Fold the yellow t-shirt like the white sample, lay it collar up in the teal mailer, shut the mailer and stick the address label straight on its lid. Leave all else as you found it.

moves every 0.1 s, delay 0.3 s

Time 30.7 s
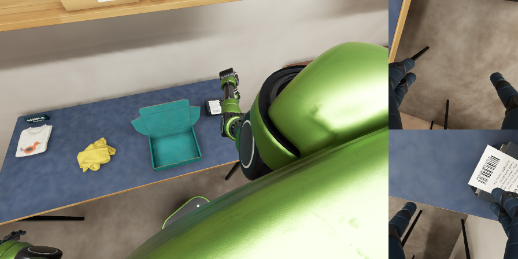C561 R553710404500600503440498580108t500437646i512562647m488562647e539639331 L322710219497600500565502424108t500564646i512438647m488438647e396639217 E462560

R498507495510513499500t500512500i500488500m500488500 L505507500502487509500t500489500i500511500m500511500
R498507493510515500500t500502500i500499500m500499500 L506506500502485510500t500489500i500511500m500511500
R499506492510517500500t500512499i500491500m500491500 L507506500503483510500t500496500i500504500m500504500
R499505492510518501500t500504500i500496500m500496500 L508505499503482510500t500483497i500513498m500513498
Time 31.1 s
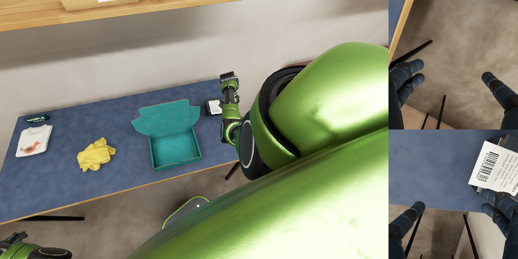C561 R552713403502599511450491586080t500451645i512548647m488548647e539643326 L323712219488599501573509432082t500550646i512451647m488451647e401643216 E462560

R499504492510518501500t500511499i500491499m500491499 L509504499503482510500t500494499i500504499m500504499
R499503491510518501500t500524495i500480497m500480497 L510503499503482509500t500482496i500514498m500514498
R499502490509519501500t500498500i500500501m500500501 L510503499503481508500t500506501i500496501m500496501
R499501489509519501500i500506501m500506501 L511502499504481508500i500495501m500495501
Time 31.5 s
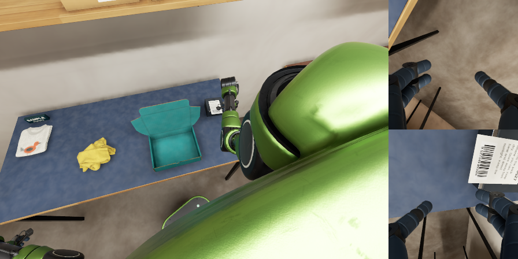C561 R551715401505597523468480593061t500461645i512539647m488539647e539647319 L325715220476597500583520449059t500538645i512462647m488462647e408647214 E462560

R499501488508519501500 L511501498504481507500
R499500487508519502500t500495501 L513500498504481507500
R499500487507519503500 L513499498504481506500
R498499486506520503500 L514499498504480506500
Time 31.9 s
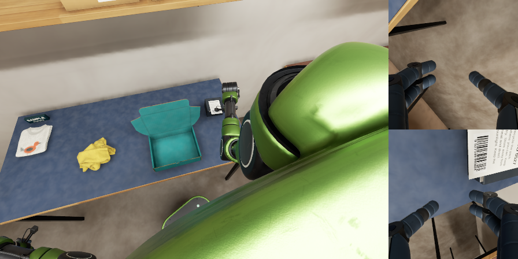C561 R551716398510594532490469595051t500466645i512534647m488534647e539651311 L328716220466594496590531470052t500535645i512465646m488465646e416651213 E462560

R498499485506520503500 L515499498504480505500
R498498484505520503500 L516499498505480504500
R498498483505520503500 L517498498505480504500
R497497482504520504500 L518498498505480503500
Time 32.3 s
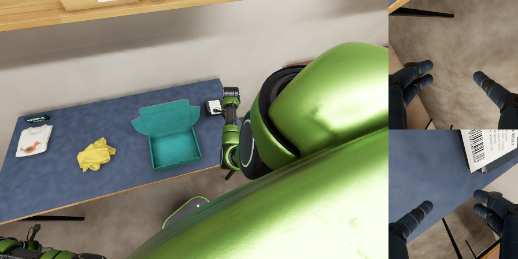C561 R550716394516591537513461591060t500461646i512538647m488538647e538653303 L332716219460591492592540493059t500539645i512463647m488463647e423653212 E462560

R497497482504520504500 L519497498505480503500
R497496481503520505500 L519496498505480502500
R496497480503520505500 L520496499505480501500
R495496480502520505500 L521496500506480500500
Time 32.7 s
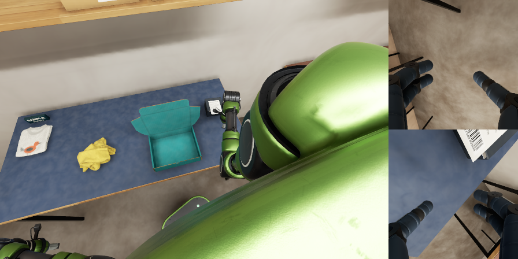C561 R550715388522590538537456582060t500461646i512538647m488538647e538655295 L338715219458590486588544518059t500539645i512462647m488462647e431655210 E462560

R494496479502520505500 L522496500506480500500
R493495478501520506500 L523496500506480500500
R493495477501520507500 L523495501506481499500
R492495477500519507500 L524495502506481498500
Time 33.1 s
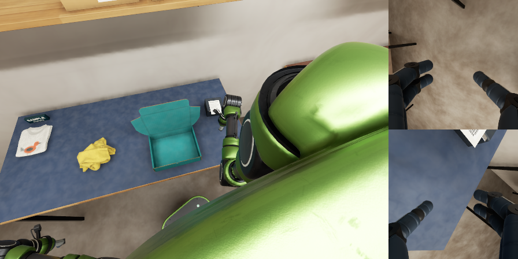C561 R548714381527590534561457567060t500461646i512538647m488538647e537657286 L346714219461590482578543545059t500539645i512462647m488462647e440657209 E462560

R491495476499519507500 L525495503507481498500
R490494477498519507500 L526494503507480497500
R490493476498520508500 L527493504507480496500
R489492476498519508500 L527493505507481495500
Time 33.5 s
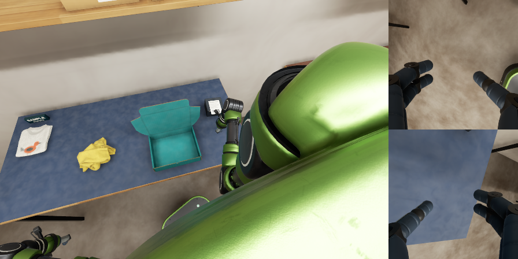C561 R546713374527592529577461551060t500461646i512538647m488538647e537657281 L353713220466592479567539563059t500539645i512462647m488462647e445657208 E462560

R488492475497519508500 L527492505507481495500
R487492474496519508500 L527492506507481495500
R486491475496519509500 L528491507507482494500
R486491475496518509500 L527491508507483494500
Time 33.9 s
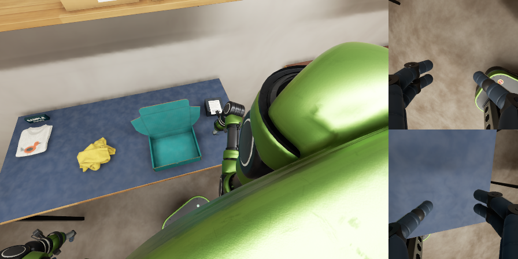C561 R542710365525595520590470532060t500461646i512538647m488538647e536657274 L362710221475595480551530581059t500539645i512462647m488462647e453657207 E462560

R486490477496516509500 L527490508507484493500
R487490478496514508500 L524490507507485494500
R487491480495513507500 L523491507507486494500
R488491483496512507500 L520492507506488494500
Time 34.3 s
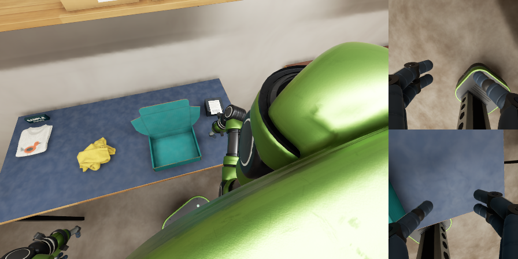C561 R537707356518598510597481511060t500461646i512538647m488538647e535657267 L372708225486598484533520592059t500539645i512462647m488462647e460657206 E462560

R489492485496510506500 L517492506505490494500
R491493487497508505500 L514493506504492495500
R492494489497507504500 L512494504503493496500
R495496492498505503500 L509496503502495497500
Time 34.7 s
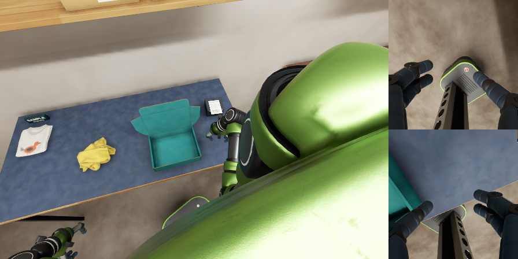C561 R532704349510599502599490495060t500461646i512538647m488538647e534656261 L380704228495599490517510598059t500539645i512462647m488462647e465656206 E462560

L505497501
R500499498
hold
hold
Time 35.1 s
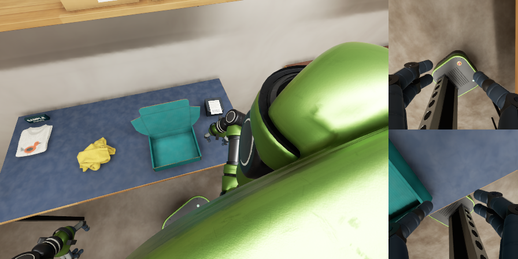C561 R529702345505600498599495487060t500461646i512538647m488538647e534655258 L385702230501600494509505599059t500539645i512462647m488462647e468655206 E462560

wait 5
B502504498
B505512494
B508520490
L497502499501500500500 B511528487
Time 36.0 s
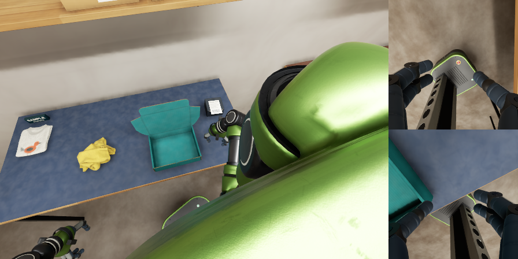C561 R529702344505600498599495486060t500461646i512538647m488538647e534655258 L385702230502600495508505600059t500539645i512462647m488462647e468655206 E462560

L496502498 B514535484
B517542480
R499499499 B520547477
B522552475
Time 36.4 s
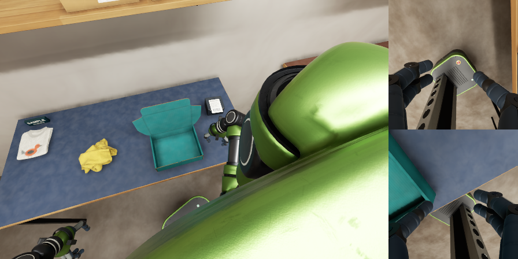C561 R528702344504600498599495486060t500461646i512538647m488538647e532655257 L384702230501600495508505600059t500539645i512462647m488462647e466655205 E462560

B524556473
B526560471
B527562470
B528564469
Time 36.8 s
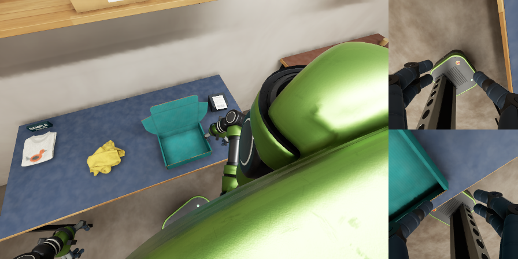C561 R528702344504600498599495486060t500461646i512538647m488538647e533655258 L385702230501600495508504600059t500539645i512462647m488462647e468655206 E462560

B528565468
B528565468
B527564469
B526562470
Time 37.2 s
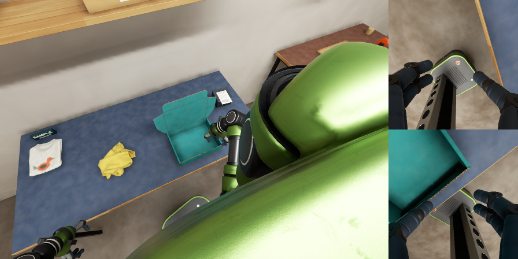C561 R529702344505600498599495486060t500461646i512538647m488538647e534655258 L385702230501600495508504600059t500539645i512462647m488462647e468655206 E462560

B525558472
B523554474
B521550476
B519545478
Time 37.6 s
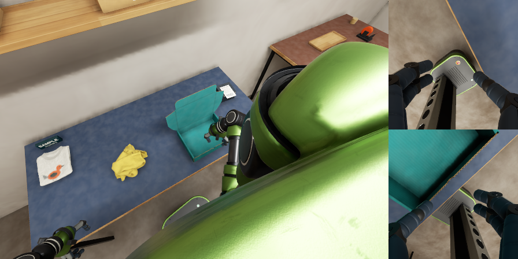C561 R529702344505600498599495486060t500461646i512538647m488538647e534655258 L386702230501600495508504600059t500539645i512462647m488462647e469655206 E462560

B517538481
B513531485
B510524489
B507517492
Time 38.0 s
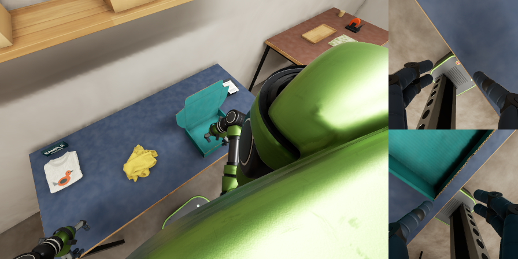C561 R529702344505600498599495486060t500461646i512538647m488538647e535655258 L386702230502600495508504600059t500539645i512462647m488462647e469655206 E462560

B503509495
hold
hold
hold
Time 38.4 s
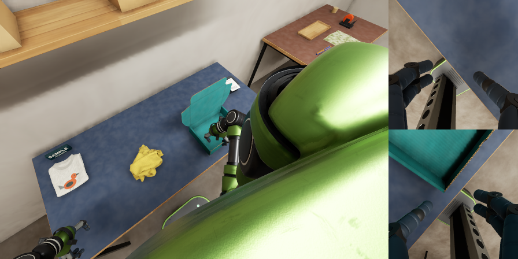C561 R530702345505600498599495486060t500461646i512538647m488538647e535655258 L386702230502600495508504600059t500539645i512462647m488462647e470655206 E462560

hold
hold
hold
E508499
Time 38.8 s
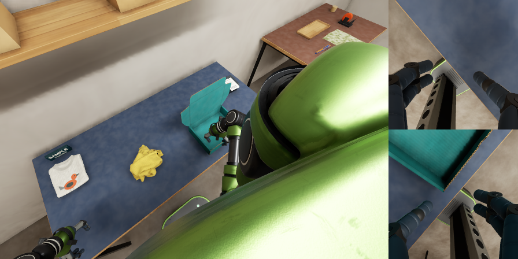C561 R528702344505600498599495486060t500461646i512538647m488538647e533655258 L385702230501600495508504600059t500539645i512462647m488462647e468655206 E462560

E532498
E565496
E595494
E611493
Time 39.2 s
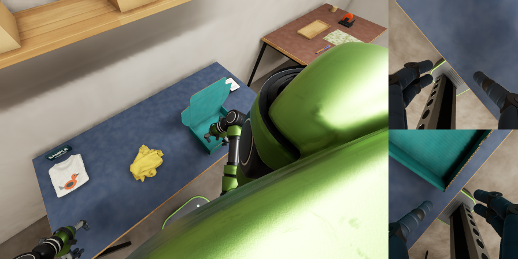C561 R530702344505600498599495485060t500461646i512538647m488538647e534655258 L385702231501600495509504600059t500539645i512462647m488462647e468655206 E463560

E609493
E588494
E555496
hold
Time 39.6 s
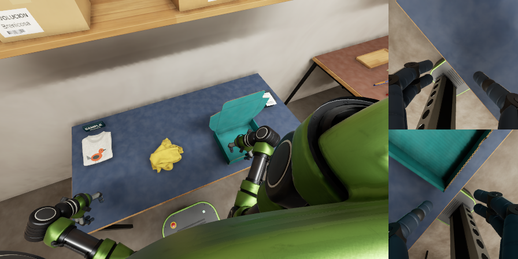C560 R565702328504600496588495454060t500461646i512538647m488538647e540656245 L391702269500600495541504591059t500539645i512462647m488462647e461656218 E482559

hold
hold
hold
hold
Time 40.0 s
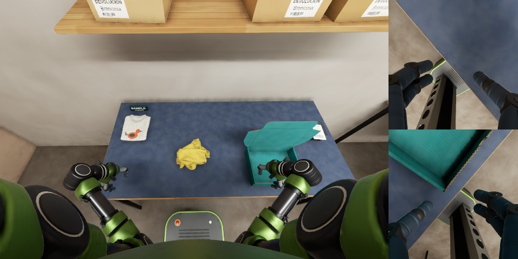C558 R590703304502600495570495429060t500461646i512538647m488538647e543656232 L407703299498600496566504575059t500539645i512462647m488462647e459656230 E499558

hold
R492500500t500505500i500495500m500495500 L504500501t500495500i500505500m500505500
R483500501501499500500 L509500504
R471500503t500505500i500495500m500495500 L516500507501500500500t500495500i500505500m500505500
R463499505501498501500t500504500 L521500509t500496500
R456500508501498501500t500515497i500489498m500489498 L525501511502501499500t500486497i500511498m500511498
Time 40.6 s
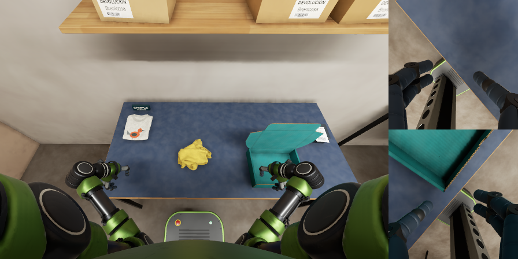C558 R590703303502600495570495428058t500462646i512537647m488537647e542656231 L408703300498600496567504574057t500538645i512463647m488463647e459656230 E500558

R452500511502497501500t500505499i500496499m500496499 L528502514t500495499i500504499m500504499
R452501514t500498500i500500501m500500501 L530503516502501499500t500502500i500499500m500499500
R463501512502498501500i500503501m500503501 L530504516i500496501m500496501
R479500508 L521503510t500504501
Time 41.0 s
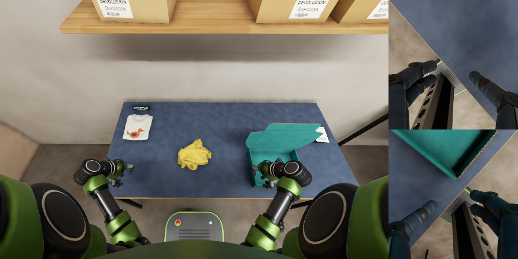C558 R579703305502600496571496430043t500471645i512530646m488530646e541655224 L415703304498600496567504574042t500529645i512470646m488470646e459656227 E500558

Ri500501500m500501500 L510501505501500499500
hold
hold
L500500499
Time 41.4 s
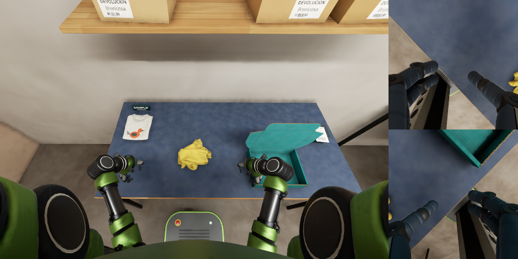C558 R565703309502600498573497432043t500469645i512530647m488530647e545654219 L424704310499600498568503573044t500531645i512470646m488470646e457655224 E500558

hold
hold
hold
L501499498
hold
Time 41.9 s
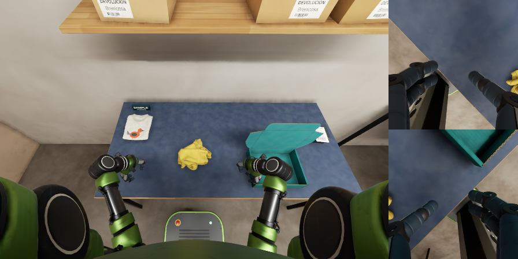C558 R564703309501600498573498432044t500469645i512530647m488530647e545654218 L425704310500600498568501573045t500531645i512470647m488470647e457655224 E500558

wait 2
R493502506 L505502504
R485504515500499500500 L512504508
R475507526500498500500 L521507514
R469509534500497501500 L527509517
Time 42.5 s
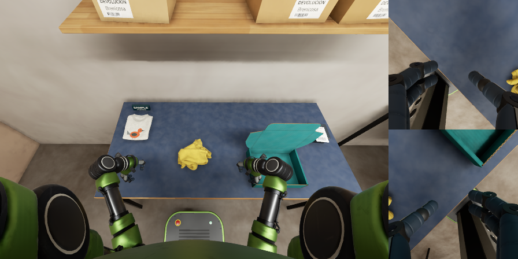C558 R564703309501600498573498432044t500469645i512530647m488530647e545654218 L425704310500600498568501573045t500531645i512470647m488470647e457655223 E500558

R465510538501497501500 L530510520501501500500
R463510539 L531510521
R463510539501498501500 L531511521
R462510539501497501500 L531510521
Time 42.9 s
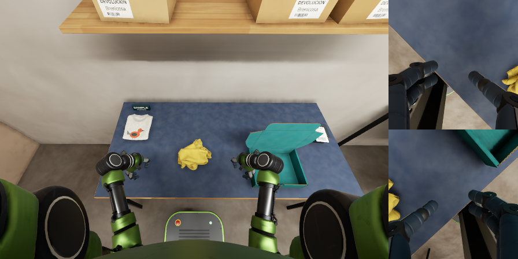C558 R555706319501600498575498434044t500469645i512530647m488530647e552656225 L433707315499600498568502573045t500531645i512470647m488470647e453656224 E500558

R463510540501497501500 L531511520501501499500
R462510539501497501500 L532510520
R463510539501498501500 L532510520
R465509537501498501500 L530509520
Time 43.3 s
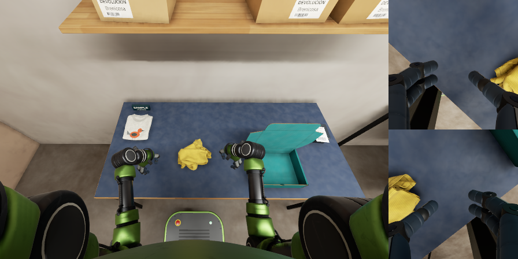C558 R543709331501600498576498435044t500469645i512530647m488530647e555657234 L442710322499600499569502573045t500532645i512470647m488470647e449656225 E500558

R470508532501498501500 L526508516
R476506524501498501500 L520506512501501500500
R486503514 L512504507
hold
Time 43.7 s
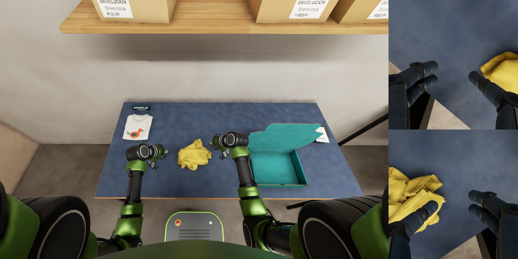C558 R530713345500600499578499438044t500469645i512530647m488530647e555658249 L453714330500600499569501572045t500532645i512470647m488470647e446657231 E500558

R499499500501500500500
hold
hold
hold
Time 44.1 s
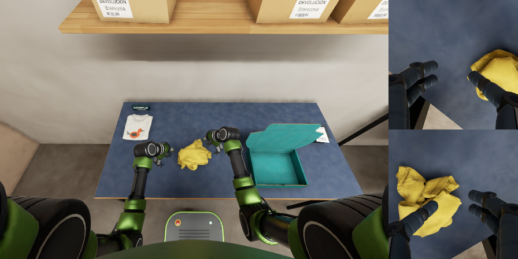C558 R524715351500600499579500439044t500469645i512530647m488530647e554657256 L459716333499600500570501571045t500532645i512470647m488470647e445658234 E500558

hold
R499501499501497501500t500502500i500498500m500498500
R497503498501493503500t500510498i500492498m500492498
R495505496502488505500t500504499i500496499m500496499
